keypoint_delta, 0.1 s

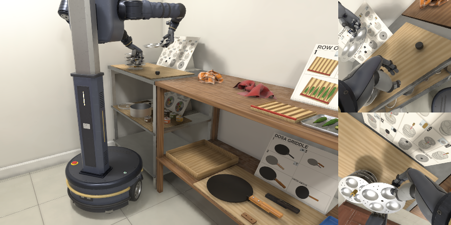R -61 110 1984, -76 50 -41, 41 86 28, 0, tips 14 42 123, 22 54 124, 7 54 125, -10 43 56, -22 42 51. L -227 231 1789, 0 100 0, -86 0 -51, 22, tips 15 -28 124, 23 -65 126, 6 -65 125, -10 -40 66, -21 -39 59. Base. Camera 1168, 1 33 95, 100 -2 0

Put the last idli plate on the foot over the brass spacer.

R459510530510488474511496477t505535480i498485493m497481489r500500500l500500500 L499500500497500497505500501t500500500i500500500m500500500l500500500 B500500500
